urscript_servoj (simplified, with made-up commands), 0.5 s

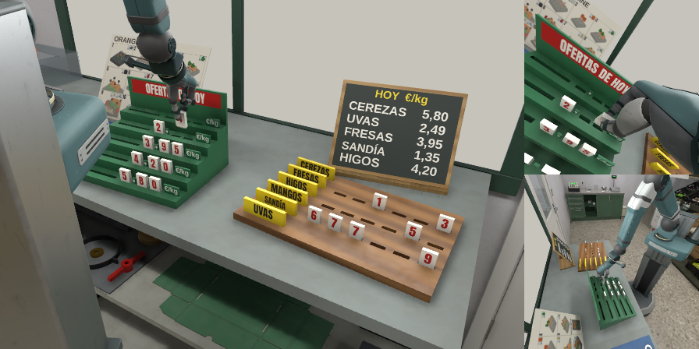R joints 17 41 123 -22 13, 555 -125 178, 8 12 -99, 89 -46 2, 0, tips 15 35 124, 16 55 126, 7 44 66. Torso joints 844. Base. Camera -441 -326 567, 87 -1 -49, 0 -100 2
servoj([0.2926, 0.7164, 2.1384, -0.3903, 0.2336])
rq_move(255)
set_thumb([0.015, 0.035, 0.124])
set_index([0.016, 0.055, 0.126])
set_middle([0.007, 0.044, 0.066])
set_torso([0.844])
set_base([0.000, 0.000, 0.0000])

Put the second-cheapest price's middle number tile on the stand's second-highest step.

servoj([0.2447, 0.7695, 2.1054, -0.4263, 0.2766])
set_thumb([0.015, 0.041, 0.123])
set_index([0.017, 0.049, 0.124])
set_base([0.000, 0.000, 0.0002])
